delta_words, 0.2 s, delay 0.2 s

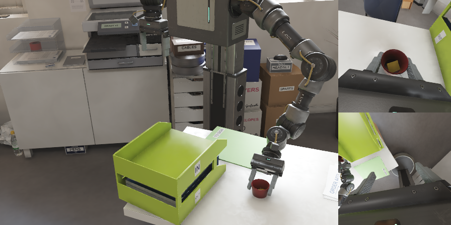R -74 419 1335, 0 100 0, -74 0 67, 110. L 279 819 967, -44 50 -75, -87 0 50, 61. Camera 845, -2 46 89, 100 4 0

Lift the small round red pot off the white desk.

R right 0 L up 42 close 10
